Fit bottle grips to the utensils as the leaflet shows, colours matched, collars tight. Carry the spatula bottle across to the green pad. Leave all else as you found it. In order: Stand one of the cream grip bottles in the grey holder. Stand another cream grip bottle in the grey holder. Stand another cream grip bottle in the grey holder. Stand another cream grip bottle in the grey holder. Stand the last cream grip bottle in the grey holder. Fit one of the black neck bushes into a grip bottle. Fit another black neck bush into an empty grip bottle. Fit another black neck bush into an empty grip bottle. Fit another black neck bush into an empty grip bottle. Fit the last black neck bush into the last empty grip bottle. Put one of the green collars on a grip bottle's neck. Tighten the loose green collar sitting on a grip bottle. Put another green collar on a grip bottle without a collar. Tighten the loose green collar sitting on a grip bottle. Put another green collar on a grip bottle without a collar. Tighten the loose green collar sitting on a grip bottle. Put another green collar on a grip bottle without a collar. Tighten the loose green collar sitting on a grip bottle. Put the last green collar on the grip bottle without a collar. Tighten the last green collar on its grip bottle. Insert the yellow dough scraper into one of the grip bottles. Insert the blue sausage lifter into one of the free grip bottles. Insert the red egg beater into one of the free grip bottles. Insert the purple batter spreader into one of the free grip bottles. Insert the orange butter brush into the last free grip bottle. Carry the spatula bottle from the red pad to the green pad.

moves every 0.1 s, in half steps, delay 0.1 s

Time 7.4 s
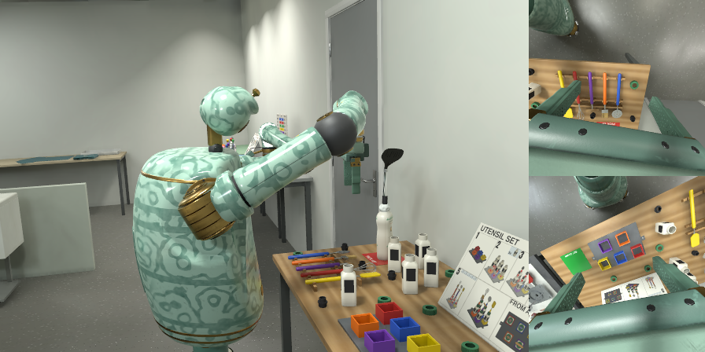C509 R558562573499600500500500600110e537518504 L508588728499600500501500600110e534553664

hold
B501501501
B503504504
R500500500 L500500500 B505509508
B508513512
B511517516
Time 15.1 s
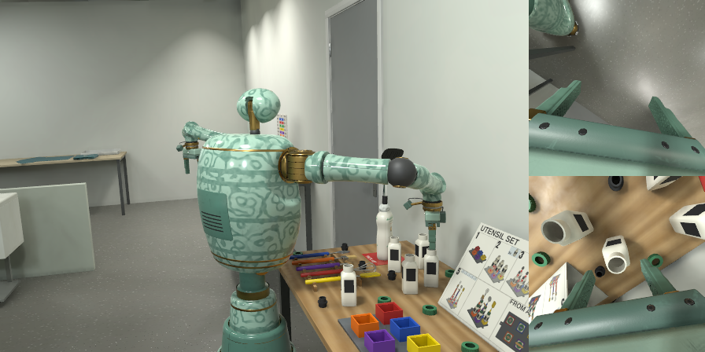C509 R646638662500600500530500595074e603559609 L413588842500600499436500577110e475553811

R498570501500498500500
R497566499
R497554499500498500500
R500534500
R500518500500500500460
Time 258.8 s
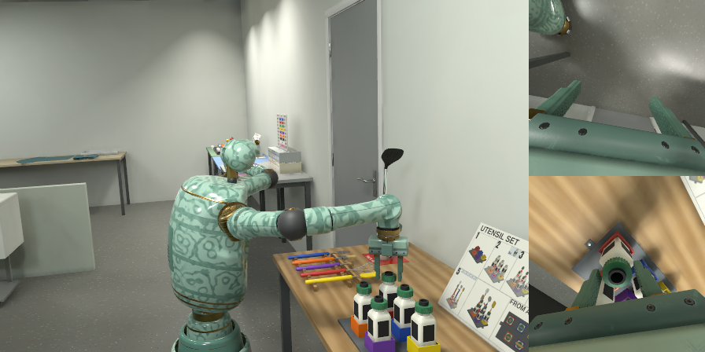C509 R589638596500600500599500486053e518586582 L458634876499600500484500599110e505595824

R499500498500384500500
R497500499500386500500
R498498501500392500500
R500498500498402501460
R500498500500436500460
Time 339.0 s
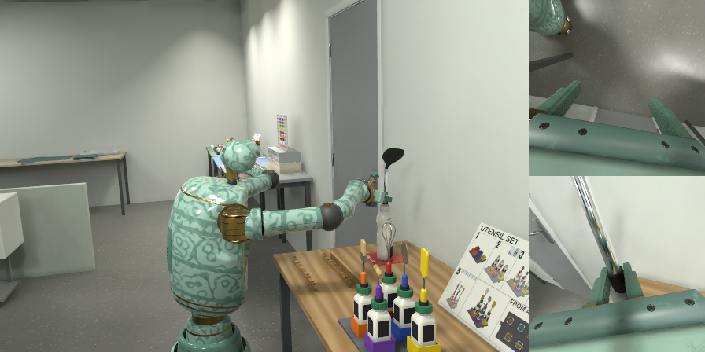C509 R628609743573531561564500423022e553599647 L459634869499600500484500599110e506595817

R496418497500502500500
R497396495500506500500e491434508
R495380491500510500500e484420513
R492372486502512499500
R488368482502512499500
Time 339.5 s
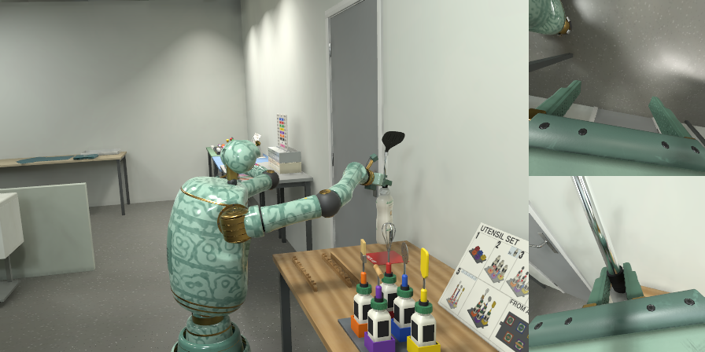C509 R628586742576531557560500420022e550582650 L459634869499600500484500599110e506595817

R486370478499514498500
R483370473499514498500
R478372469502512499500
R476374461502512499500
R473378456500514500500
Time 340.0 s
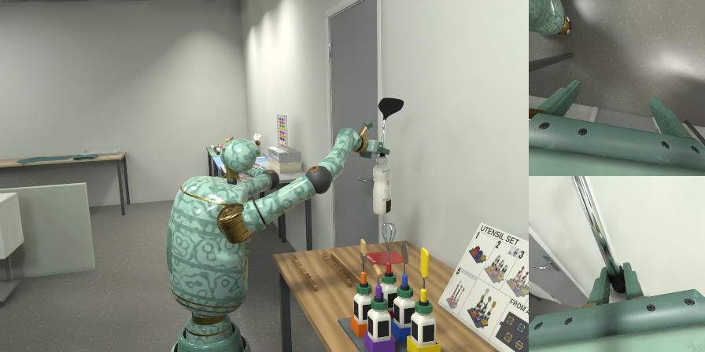C509 R624552735582531548551500414022e542563654 L459634869499600500484500599110e506595817

R467382450499514498500
R463386443501514497500
R460392433502514499500
R456398426500512500500
R452404419500512500500
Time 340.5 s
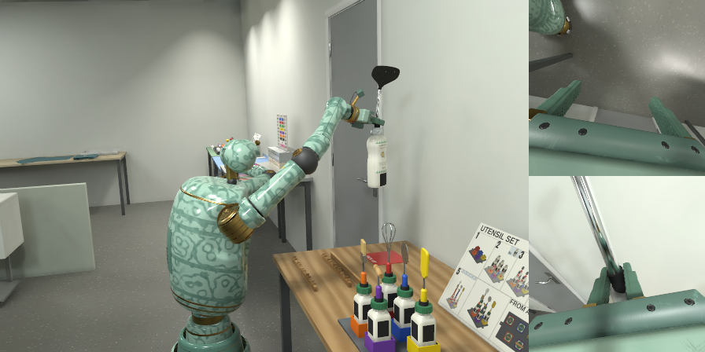C509 R615523721587531538540500408022e531548653 L459634869499600500484500599110e506595817

R451412413502514499500
R451422404502514499500
R451432399500514500500
R449440393500512500500
R449448389500512500500
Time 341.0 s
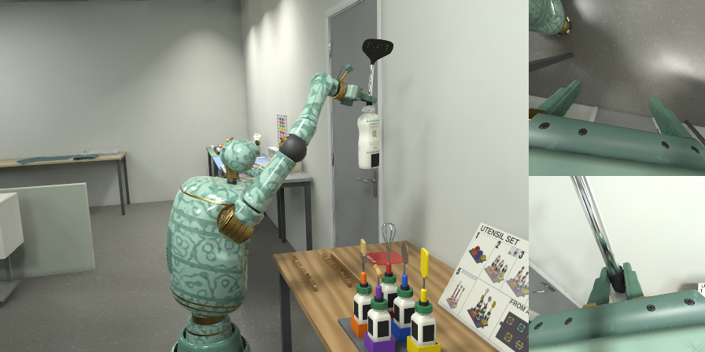C509 R602502696591531528529500404022e521538640 L459634869499600500484500599110e506595817

R451456383500514500500
R453464379500514500500
R457472378500514500500
R459480374500514500500e476504429
R461486373500512500500e482508430
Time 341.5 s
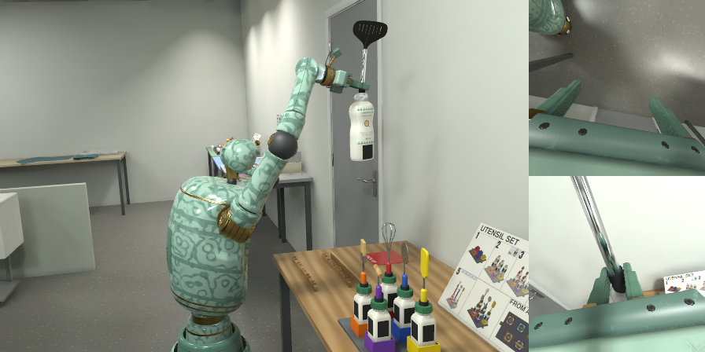C509 R589492662594530516517500401022e513535621 L459634869499600500484500599110e506595817

R466492370500514500500e482514430
R468496369500514500500e480514431
R471502370501514502500e482520435
R475506370501512502500e485524440
R481510368498514501500e488528442
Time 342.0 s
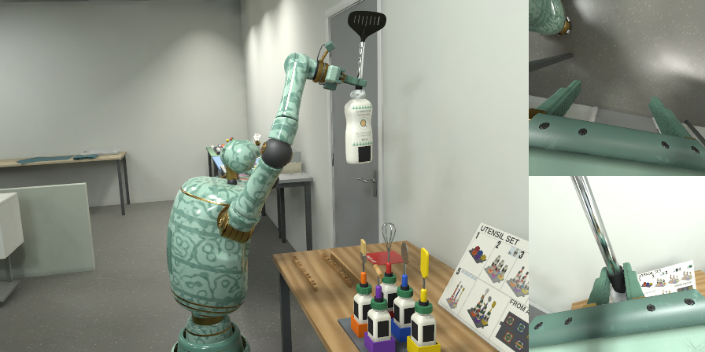C509 R581492629595531505506500400022e508540603 L459634869499600500484500599110e506595817

R485516366500514500500e492532445
R488518367500514500500e492532449
R492522367500514500500e492534454
R496524369500514500500e490532457
R498528370500514500500e492532461
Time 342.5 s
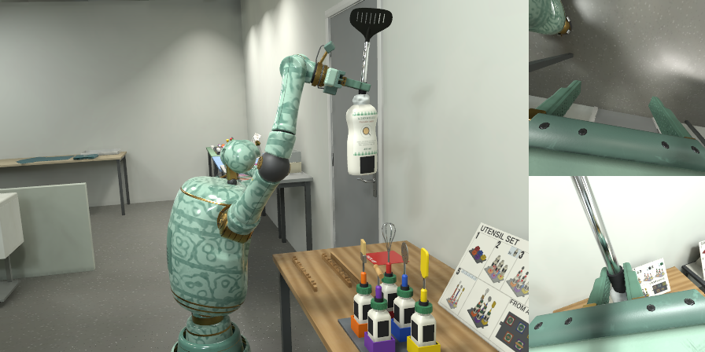C509 R578496597595531495495500400022e506549589 L459634869499600500484500599110e506595817

R501532371500514500500
R504536372500514500500
R507542373500514500500
R511546377500514500500
R512550379500514500500
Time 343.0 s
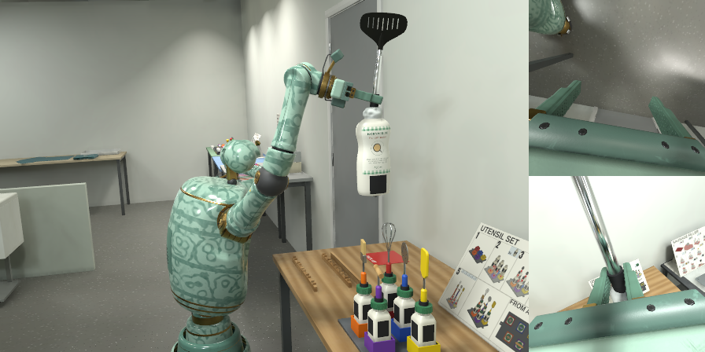C509 R580506564594531484483500401022e504557581 L459634869499600500484500599110e506595817

R515556384500514500500
R517560387500514500500
R519568391500514500500
R519574395499514498500
R521580401499514498500
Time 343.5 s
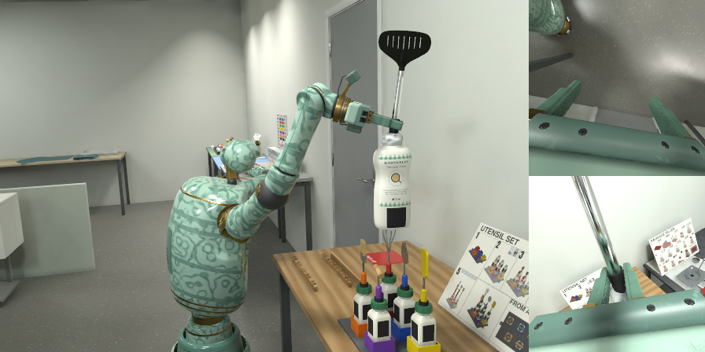C509 R585522534591531473472500404022e505566575 L459634869499600500484500599110e506595817

R521588406500512500500
R519592416500512500500
R518600421500514500500
R518604430500514500500
R518608437502512499500
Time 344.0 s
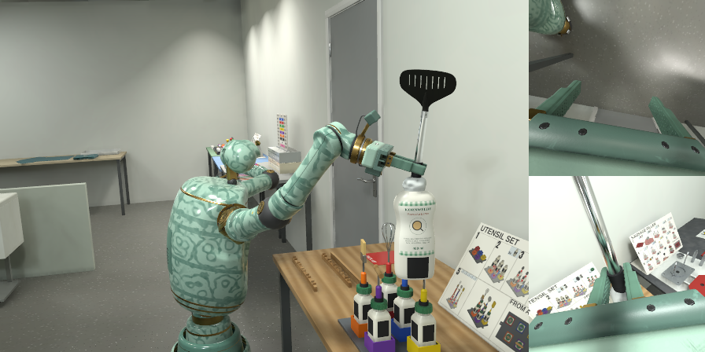C509 R590547510587531462460500408022e505580569 L459634869499600500484500599110e506595817

R516614447502512499500
R513618454500512500500
R511622462500512500500
R508624470500512500500
R505624481500512500500
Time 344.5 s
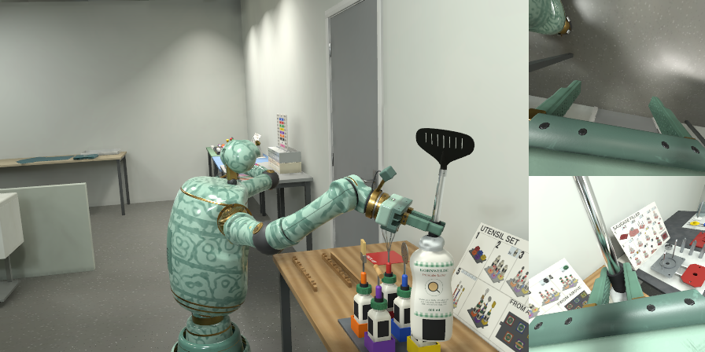C509 R594581496582530451449500414022e498595564 L459634869499600500484500599110e506595817

R504620486500510500500
R502602495501508502500
R502574499503506501500
R498538501
R498512501
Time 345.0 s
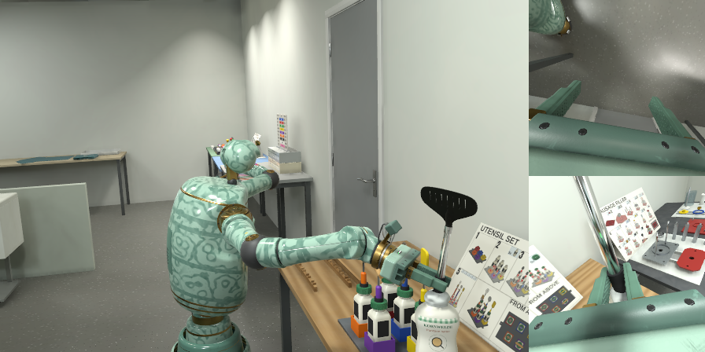C509 R595604494578531446443501418022e491600562 L459634869499600500484500599110e506595817

R498500501
hold
hold
hold
R499498503
hold
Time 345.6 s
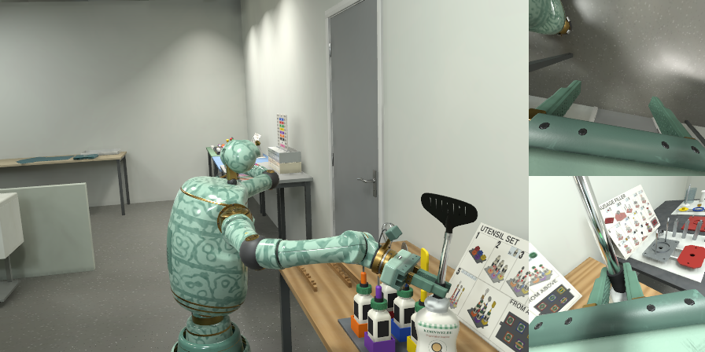C509 R595605494578531446443501418022e491600562 L459634869499600500484500599110e506595817

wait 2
R498500501
R498504501498500501500
R498508501
R498510501
R498510501
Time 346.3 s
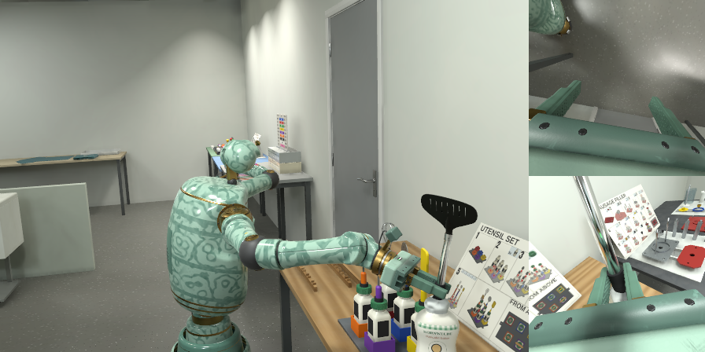C509 R595606495578531445443500418022e491600562 L459634869499600500484500599110e506595817

R500508500
R500508500
R498508501
R498508501
R497508499
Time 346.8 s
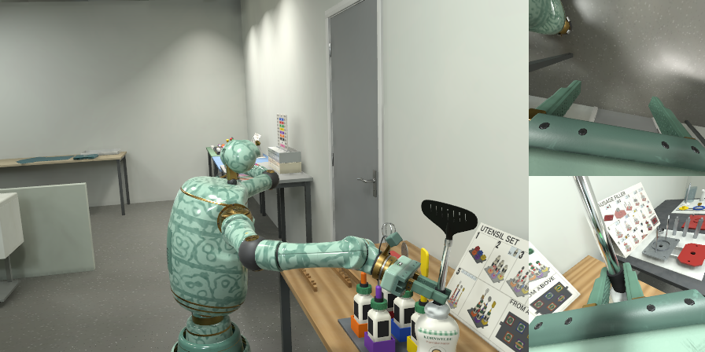C509 R595609495578531445443500418022e490600562 L459634869499600500484500599110e506595817

R500508500
R498498501
hold
R499498498
hold
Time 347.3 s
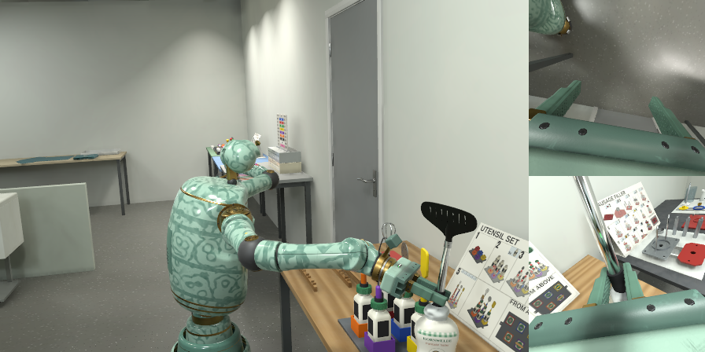C509 R595609495578531445443500418022e490600562 L459634869499600500484500599110e506595817

hold
hold
R500498500500500500540
R500498500500500500540
R500500500500500500531
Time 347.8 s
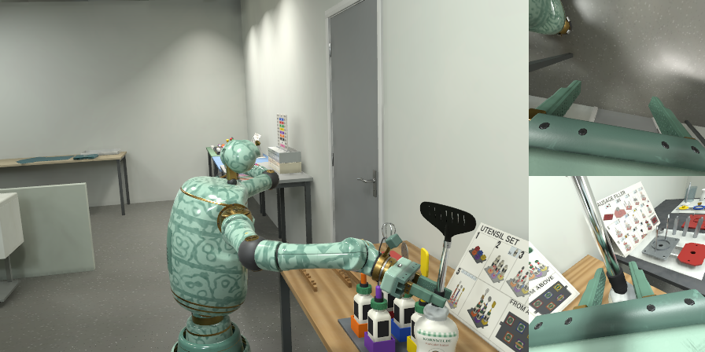C509 R595609495578531445443500418062e491600562 L459634869499600500484500599110e506595817

hold
hold
hold
R497498502
R482492512
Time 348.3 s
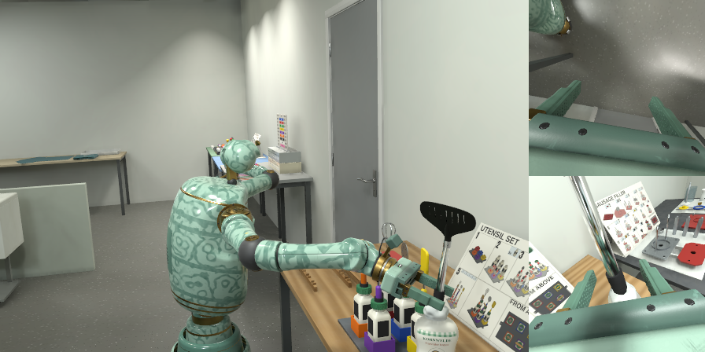C509 R594609495578531445443500418070e490600562 L459634869499600500484500599110e506595817

R460482527
R437472542
R422462553
R418456555
R423450555
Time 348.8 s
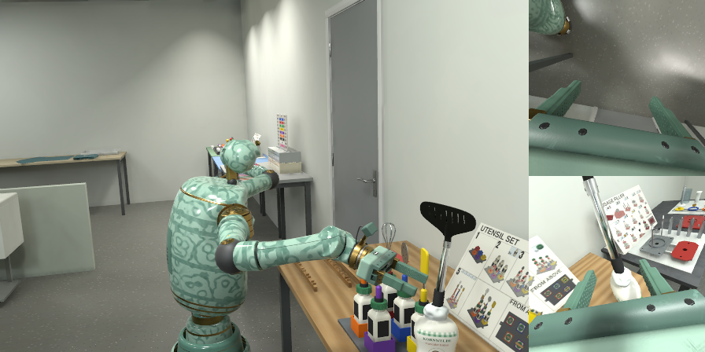C509 R577601507578531445442499418070e470601560 L459634869499600500484500599110e506595817

R438456544
R454468533
R475482516
R490494506
Re500506500
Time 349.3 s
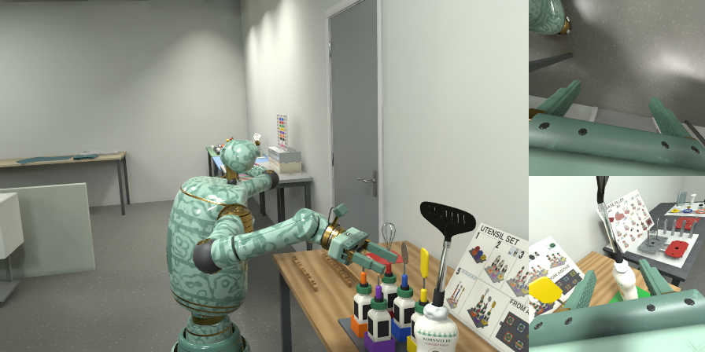C509 R569595513578531445443499418070e460601562 L459634869499600500484500599110e506595817

hold
hold
hold
hold
hold
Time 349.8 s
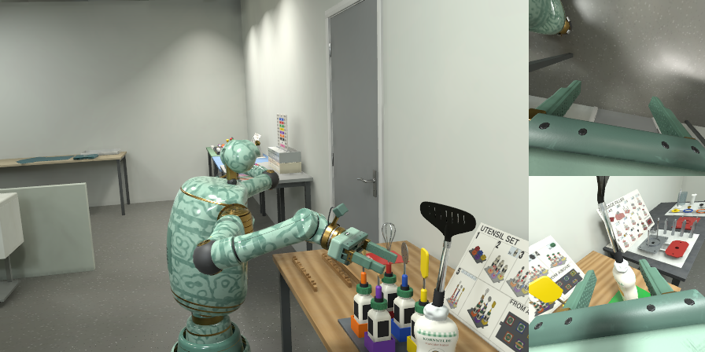C509 R569595513578531445443500418070e460602562 L459634869499600500484500599110e506595817

hold
hold
hold
hold
hold
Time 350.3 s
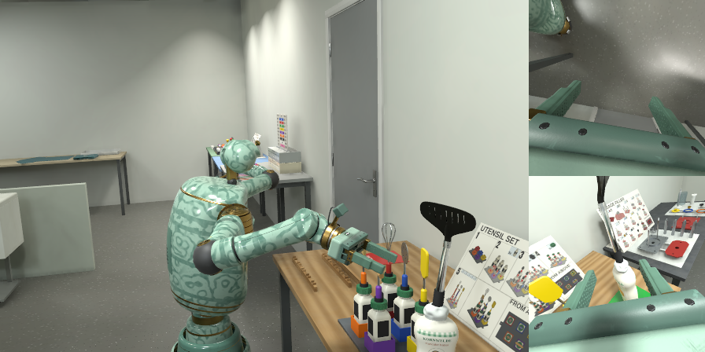C509 R569595513578531445443500418070e460602562 L459634869499600500484500599110e506595817

done
